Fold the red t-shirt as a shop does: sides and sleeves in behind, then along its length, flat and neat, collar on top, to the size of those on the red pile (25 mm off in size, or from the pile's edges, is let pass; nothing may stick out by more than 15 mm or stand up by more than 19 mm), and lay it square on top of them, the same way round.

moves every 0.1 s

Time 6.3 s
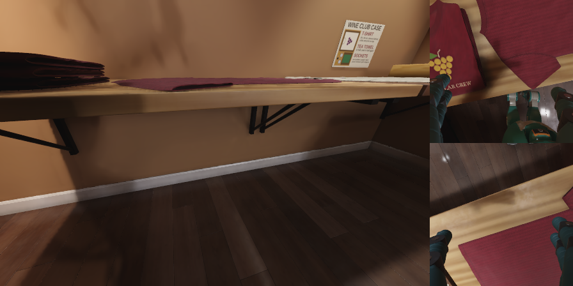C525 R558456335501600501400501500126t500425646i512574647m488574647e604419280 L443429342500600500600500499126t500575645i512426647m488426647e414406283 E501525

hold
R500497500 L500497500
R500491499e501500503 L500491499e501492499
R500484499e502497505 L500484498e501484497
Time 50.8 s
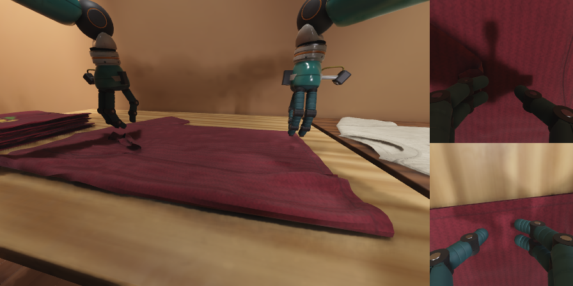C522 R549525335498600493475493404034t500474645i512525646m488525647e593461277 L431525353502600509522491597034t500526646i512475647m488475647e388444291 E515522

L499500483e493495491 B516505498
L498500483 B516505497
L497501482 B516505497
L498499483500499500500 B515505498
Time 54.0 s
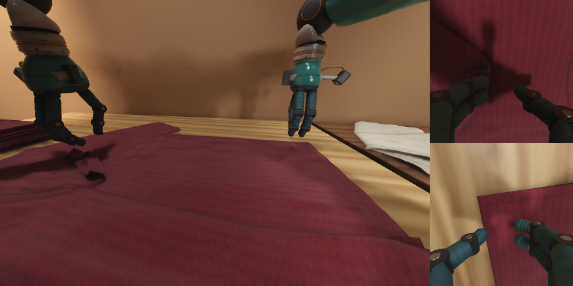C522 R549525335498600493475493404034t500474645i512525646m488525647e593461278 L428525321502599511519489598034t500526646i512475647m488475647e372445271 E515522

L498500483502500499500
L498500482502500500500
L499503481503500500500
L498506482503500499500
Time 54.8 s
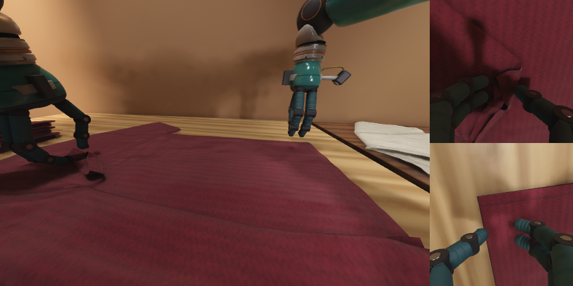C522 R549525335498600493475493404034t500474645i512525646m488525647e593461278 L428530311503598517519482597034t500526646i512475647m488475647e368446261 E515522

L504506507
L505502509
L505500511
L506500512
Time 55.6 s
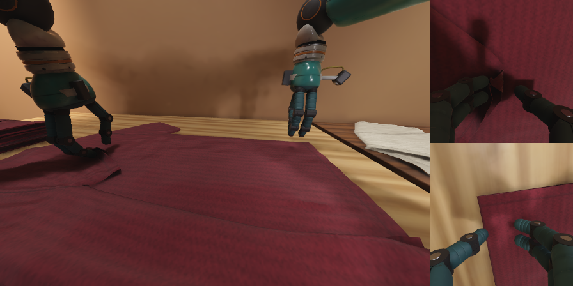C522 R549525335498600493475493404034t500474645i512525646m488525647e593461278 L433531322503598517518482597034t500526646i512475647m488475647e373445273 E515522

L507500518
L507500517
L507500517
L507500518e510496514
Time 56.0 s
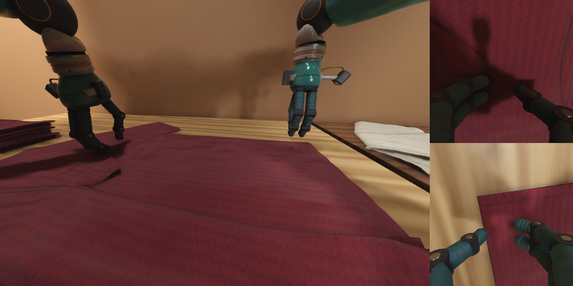C522 R549525335498600493475493404034t500474645i512525646m488525647e593461278 L436532329504598518518482597034t500526646i512475647m488475647e377445279 E515522

L507499517501500500500e510497513
L506499516e510498512
L505500515500500500500
L505498514499500500500
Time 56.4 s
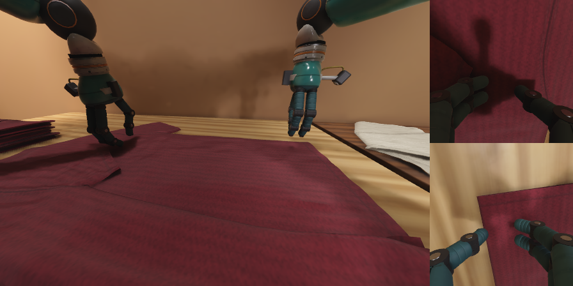C522 R549525335498600493475493404034t500474645i512525646m488525647e593461278 L438531336504598518518481597034t500526646i512475647m488475647e381444284 E515522

L504495513498500501500
L503493511497500501500
L503493510497500500500
L502494508
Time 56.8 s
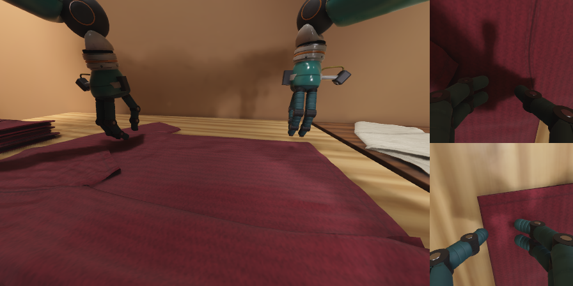C522 R549525335498600493475493404034t500474645i512525646m488525647e593461278 L439528341503599514518486597034t500526646i512475647m488475647e384443288 E515522

hold
L501499501500500500500
hold
hold
R501500500 L499498507499500500500
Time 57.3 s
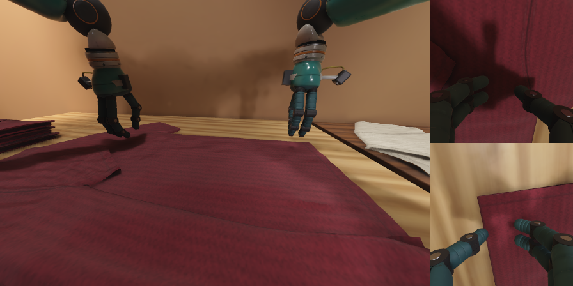C522 R549525335498600493475493404034t500474645i512525646m488525647e593461278 L440528342503599514519486597034t500526646i512475647m488475647e385443289 E515522

R502501499 L499495513
R503501499501499500500 L500494517498500501500
R503501499 L500494519498500501500
R504501499500499500500 L500494522498500500500
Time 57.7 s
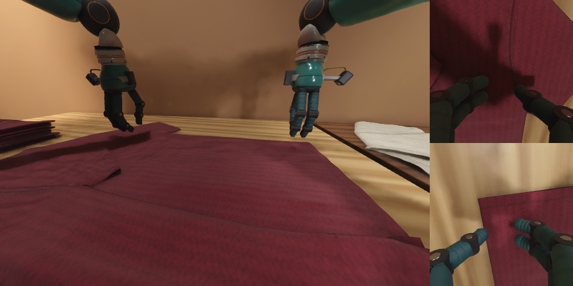C522 R550525335498600494475494403034t500474645i512525646m488525647e594461277 L440525349502599511519488598034t500526646i512475647m488475647e389443292 E515522

R504501499500499500500 L500494525497500500500
R504501499501499499500 L500495527497500501500e519500516
R504501499501499499500 L500496528498500501500e520500516
R505501499501498500500 L500497529498500501500e521502516
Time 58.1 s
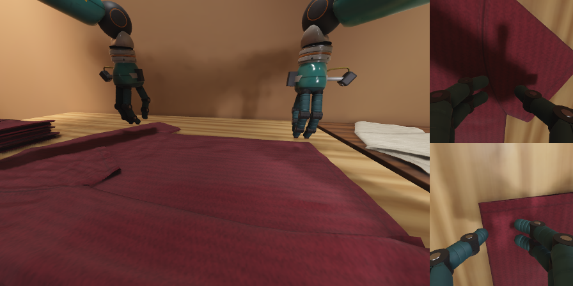C522 R552526334499600495477495403034t500474645i512525646m488525647e596461276 L439523360502600507519493598034t500526646i512475647m488475647e396443299 E515522

R505501499 L500499529497500501500
R504502499501499500500 L500502529497500501500
R504501499501499499500 L499503528497500501500
R504501498 L499503527498500500500
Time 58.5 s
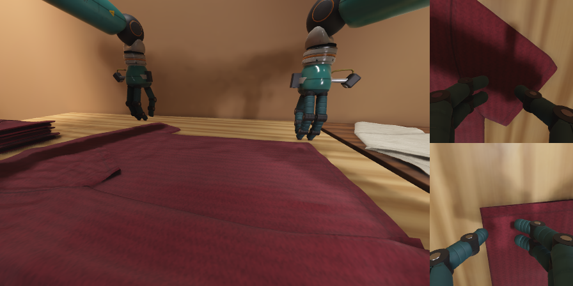C522 R554527334499600496479496402034t500474645i512525646m488525647e598461275 L439523373500600502519498598034t500526646i512475647m488475647e407447307 E515522

R504501499500499500500 L500504526498500500500
R504501499501498500500 L499505524498500501500
R503501499 L500505521498500501500
R503501499 L499505518
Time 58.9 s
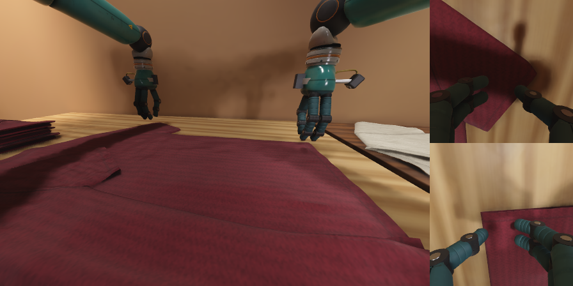C522 R555527333499600497481497402034t500474645i512525646m488525647e599461274 L439525383500600498519502598034t500526646i512475647m488475647e420455313 E515522

L499505515499499501500
L499503509
R501500500 L500501503500500500500
hold
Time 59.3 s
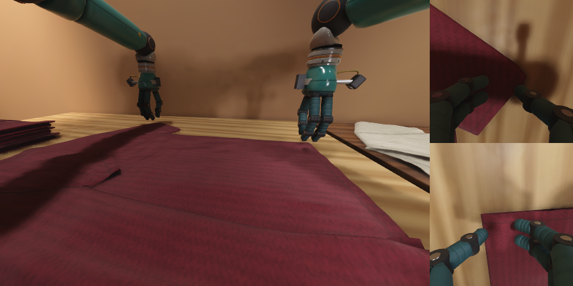C522 R556527333499600497481497402034t500474645i512525646m488525647e599461274 L439526387500600497519503598034t500526646i512475647m488475647e427460315 E515522

hold
R500502499 L500503500
R500504499 L500505500
R500506499 L500507500
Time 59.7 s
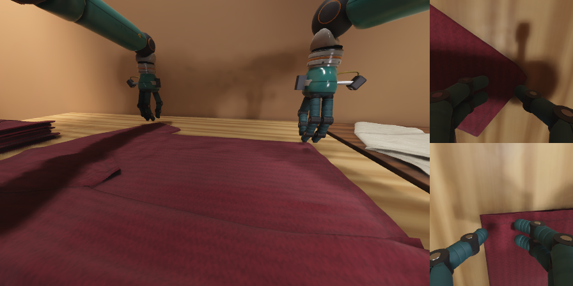C522 R556528333499600497481497402034t500474645i512525646m488525647e600462274 L439528387500600497519503598034t500526646i512475647m488475647e427460315 E515522

R499507499 L500508500
R499508499 L500510500
R499508499 L500510500
R499508499 L500510500
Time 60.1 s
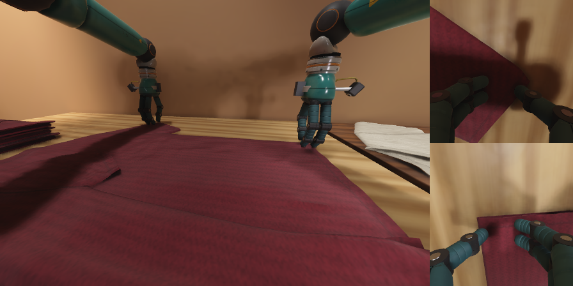C522 R556531332499600497481497402034t500474645i512525646m488525647e600463274 L439532387500600497519503598034t500526646i512475647m488475647e428462316 E515522

R499507498500499500500 L500509500
R500506498 L500508500
R500505499 L500507500
L500507499
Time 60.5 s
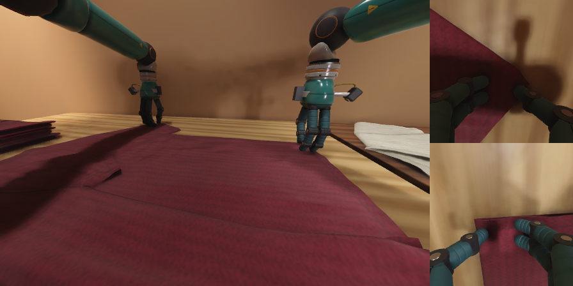C522 R556534332499600497482497402033t500474645i512524646m488525647e600464274 L439534388500600498518502598033t500525645i512475647m488475647e428464316 E515522

hold
Lm500501500
hold
Rt500503500i500497500m500496500 Lt500497500i500504500m500504500
R500503499t500504500i500496500m500495500 L500505498t500496500i500505500m500505500
R500503498 L499503496
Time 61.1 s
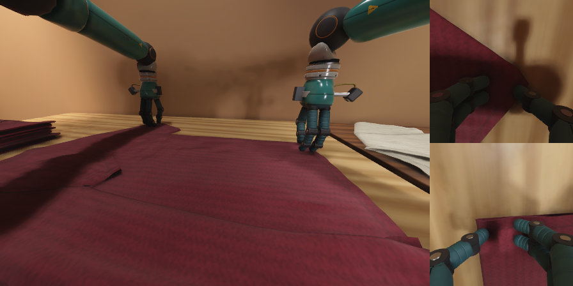C522 R556534332499600498482498402030t500476645i512523646m488522647e600464274 L439533387500600498518501598029t500524645i512477647m488477647e427463316 E515522

R500503497t500504500i500496500m500495500 L499503496t500496500i500505500m500505500
R500503497t500504500i500496500m500495500 L499503496t500496500i500505500m500505500
R500503497i500496500m500495500 L499503496i500505500m500505500
R499503496t500503501i500496501m500495500 L499503496t500496501i500505500m500505500
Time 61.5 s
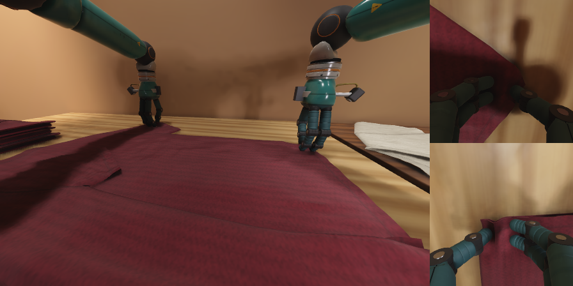C522 R555534331499600497482497402021t500480645i512518646m488517646e601464273 L438533386500600498519502598019t500519645i512483646m488483647e425462315 E515522

R499503496t500503501i500496501m500495500 L499503496i500505500m500505500
R500503497t500504500i500496500m500496500 L499503496t500496500i500505500m500505500
R500503497t500505500i500495500m500495500 L499503496t500495500i500505500m500505500
R499503496t500505500i500495500m500495500 L499503496t500495500i500505500m500505500
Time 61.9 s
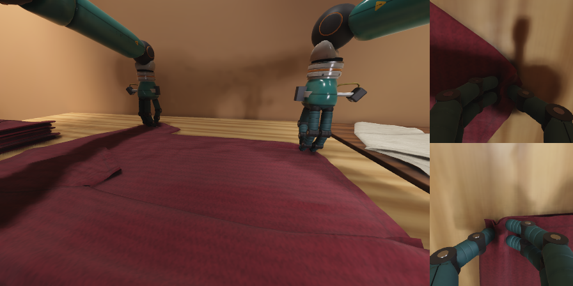C522 R555534329499600498482497402012t500484645i512513646m488512646e602464273 L438533384500600498519502598010t500515645i512488647m488488647e422460314 E515522

R499503496t500504500 L499503496t500496500i500505500m500505500
R500503497t500504500i500496500m500496500 L499503497t500496500i500505500m500505500
Rt500505500i500496500m500496500 L499503498t500496500i500505500m500505500
R500503499i500496500m500496500 Lt500496500i500505500m500505500
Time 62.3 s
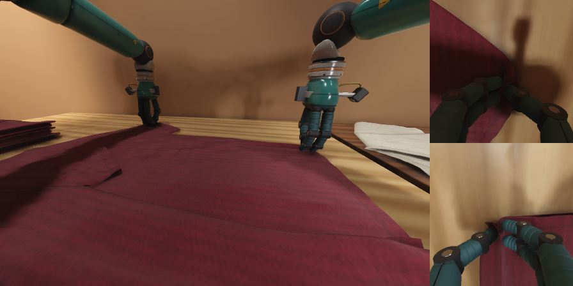C522 R555534328499600498482498402004t500487646i512508646m488508646e602464272 L438533383500600498519502598000t500510645i512493647m488493647e421460314 E515522

Rt500505500i500495500m500495500 Lt500496501i500505500m500505500
Rt500503500i500495500m500495500 Lt500496501i500506500m500506500
Rt500501500i500494500m500495500 Lt500497500
Ri500493499m500494499 Lt500489494i500510495m500510495
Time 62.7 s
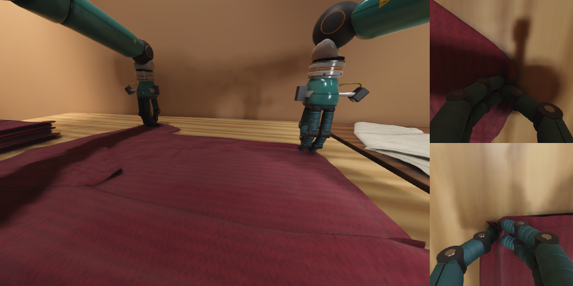C522 R555533328499600497482497402001t500488647i512506648m488506648e602464272 L438533383500600498519502598000t500509647i512495648m488496648e420460314 E515522

Rt500512495i500491496m500491496 Lt500478488i500519490m500519490
Rt500523488i500484491m500484491 Lt500470482i500525486m500524486
Rt500531482i500478487m500478487
hold
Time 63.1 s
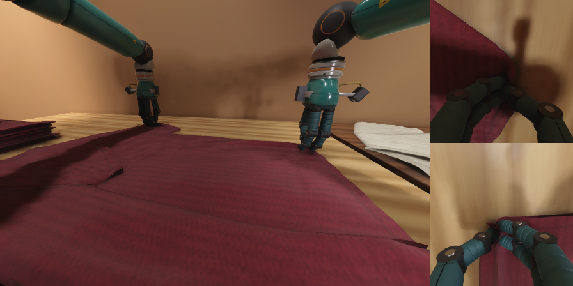C522 R555534328499600497482497402000t500490646i512504646m488503647e602464272 L438533383500600498519502598000t500508646i512496648m488497647e420460314 E515522

Lt500472483
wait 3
L499498498
R500502500501500500500 L499492496500500500500
R500501499 L498487494501500500500
R501500499501501499500 L499483492
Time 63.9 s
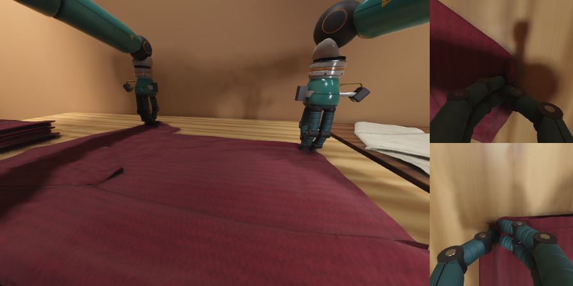C522 R555533328499600498482498402000t500490646i512504646m488503647e603464272 L437530381500600498519502598000t500508646i512496648m488498647e417456312 E515522

R500499499501501499500 L498482491501500500500
R500498499502500500500 L497483489501500500500
R500498499502500500500 L497484486502500499500
R500497499502500500500e502499499 L497485484e481482487
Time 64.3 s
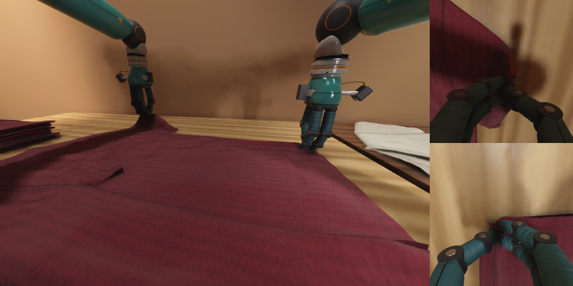C522 R555533327500600501481501402000t500491646i512504646m488503647e604463271 L437523376500600501519499598000t500508646i512496648m488498647e409450308 E515522

R500497499502500499500e502496498 L496487483502500500500
R500498499 L497489482502500500500
R500498499501500500500 L496491482
R500499498501500500500 L496493483501500500500
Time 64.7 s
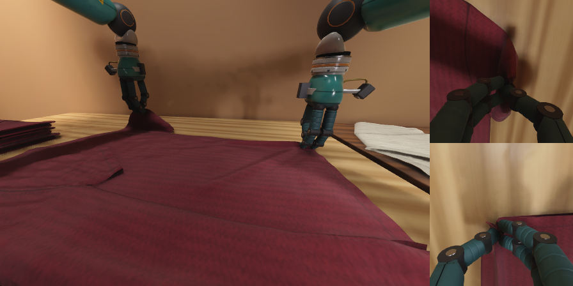C522 R555532327501600503481503402000t500491646i512504646m488503647e605462270 L435518369501600503518497598000t500508646i512496648m488498647e401444302 E515522

R500498499502500500500 L497494485
L498496487501500499500
L498499492
R500500500
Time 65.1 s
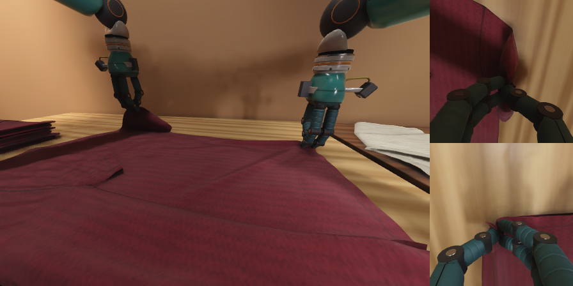C522 R555531327501600505481505402000t500491646i512504646m488503647e605462270 L434516363501600505518495598000t500508646i512496648m488498647e396442298 E515522

L501500500
hold
hold
hold
R500500502 B498500500
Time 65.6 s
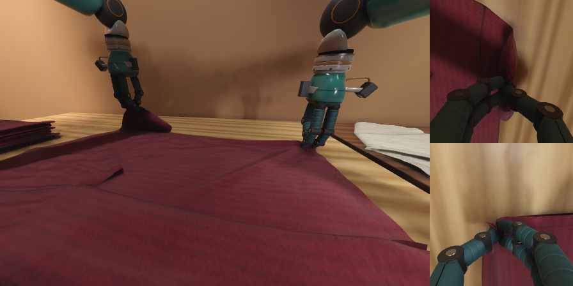C522 R555531326501600505481505402000t500491646i512504646m488503647e605461270 L434516363502600505518495598000t500508646i512496648m488498647e396442298 E515522

R501500504 B496500500
R501500505 B494499500
R501500507 B493499500
R502500509 L500500500 B491499500
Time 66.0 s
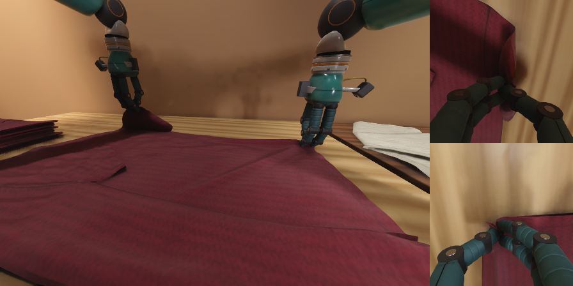C522 R555531329501600505481505402000t500491646i512504646m488503647e604462271 L434516363501600505518495598000t500508646i512496648m488498647e396442298 E515522

R502500512 B489499500
R502500513 B487499499
R503500513 B486499499
R503500514 B486499500
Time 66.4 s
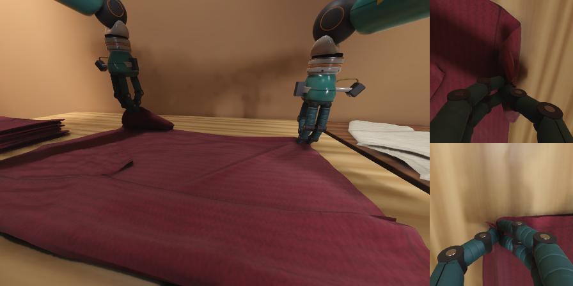C522 R556531334501600505481505402000t500491646i512504646m488503647e601463273 L434516363501600505518495598000t500508646i512496648m488498647e396442298 E515522

R503500515 B485499500
R503500516 B484499500
R504499515 B484499500
R503499515 B485499500
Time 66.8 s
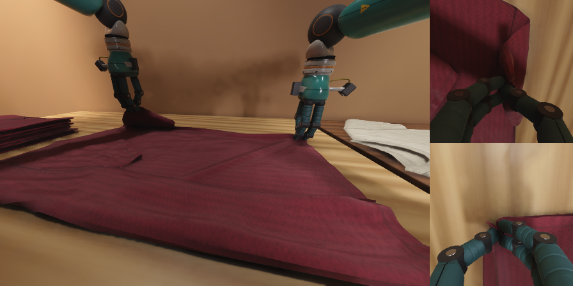C522 R557531341500600505481505402000t500491646i512504646m488503647e597464276 L434516363501600505518495598000t500508646i512496648m488498647e396442298 E515522

R503500516 B485499499
R503501515 B485499499
R503500513 B486499500
R503500512 B487499500
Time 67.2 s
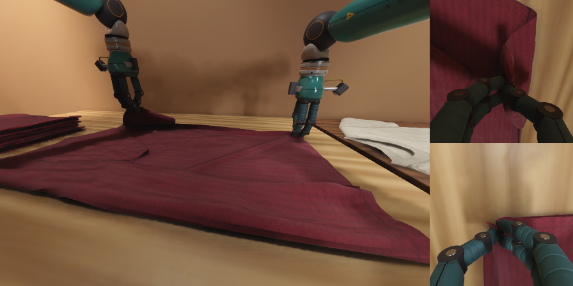C522 R559531348501600505481505402000t500491646i512504646m488503647e592465278 L434516363501600505518495598000t500508646i512496648m488498647e396442298 E515522

R502500512 B488499500
R502500511 B490499500
R501500509 B492499500
R502501507 B494500500
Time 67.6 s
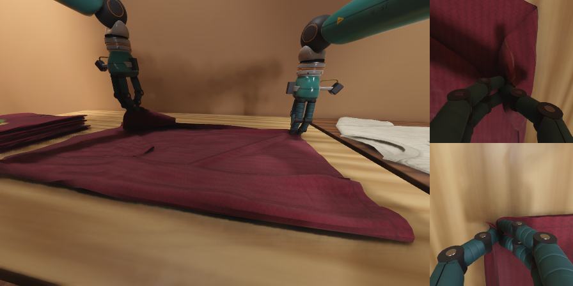C522 R559531352501600505481505402000t500491646i512504646m488503647e587466280 L434516363501600505518495598000t500508646i512496648m488498647e396442298 E515522

R501501504 B495500500
R501500502
R501500501
hold
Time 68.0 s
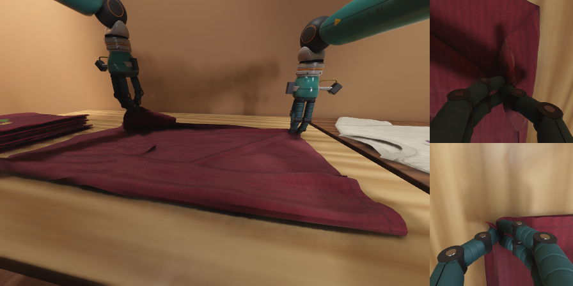C522 R560531353501600505481505402000t500491646i512504646m488503647e586466281 L434516363502600505518495598000t500508646i512496648m488498647e396442298 E515522

hold
hold
hold
hold
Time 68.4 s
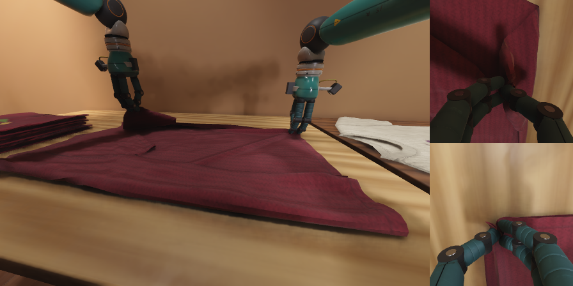C522 R560531353501600505481505402000t500491646i512504646m488503647e586466281 L434516363502600505518495598000t500508646i512496648m488498647e396442298 E515522

R500499499502500500500 L499501498501500500500
R499497497503500499500 L499502495
R498495495504500499500 L499502492502500500500
R498495495505500499500 L498503491502500499500
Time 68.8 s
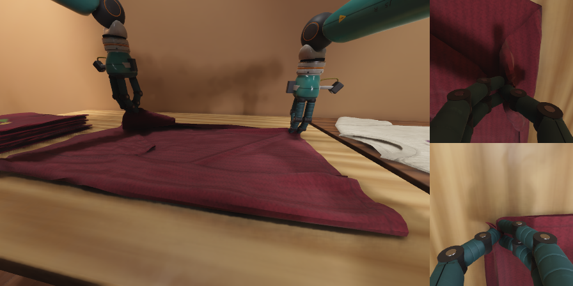C522 R559530352502600509482509402000t500491646i512504646m488503647e590465279 L434517361501600507518493598000t500508646i512496648m488498647e394442296 E515522

R499496495505500499500 L497503491502500499500
R498496494506500499500 L497504490503500500500
R497496494506500498500 L497504489503500500500
R498496493506500498500 L497504488503500499500
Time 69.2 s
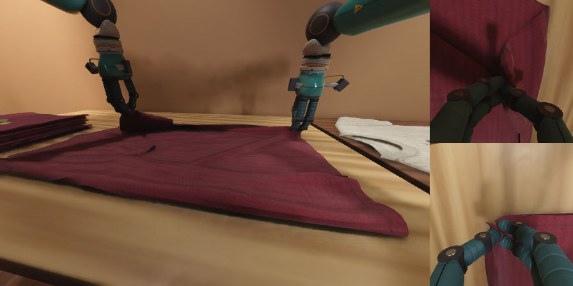C522 R558528350504598518482518403000t500491646i512504646m488503646e596462276 L433519357502599511518489598000t500508646i512496648m488498647e389442292 E515522

R498497492507500499500 L497504488503500499500
R498498491508500499500 L497505488503500500500
R499499492508500498500 L497505487503500500500
R499499492507500498500 L497505486503500499500
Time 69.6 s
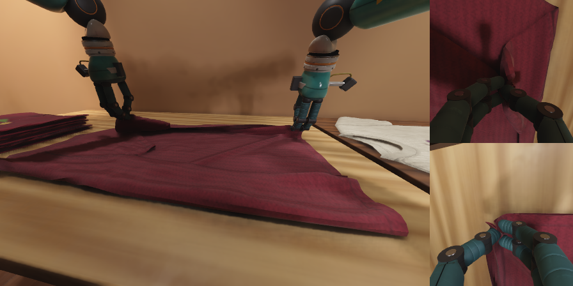C522 R558527347506595529482530406000t500491646i512504646m488503646e602461272 L431521351503599515518484597000t500507646i512496648m488498647e384442287 E515522

R498499491507500499500 L497505487503500499500
R498499490508500499500 L496505487503500500500
R499500491508500498500 L497505487503500500500
R499501491507500498500 L497505487503500499500
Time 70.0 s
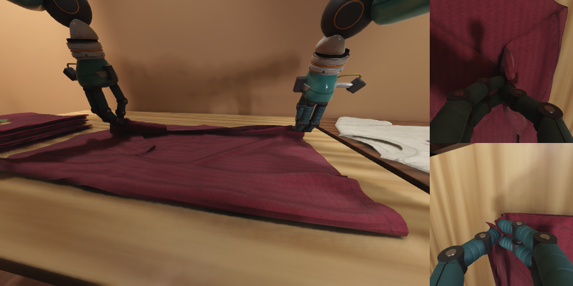C522 R557526343508591540483541410000t500491646i512504646m488503646e606460269 L430523346504598520518479596000t500507646i512496648m488498647e380443282 E515522

R498502491507500499500 L497505488502500499500
R498503491507500499500 L498504488502500500500
R499504491506500498500 L498504489502500500500
R499504492506500498500 L498504490502500499500
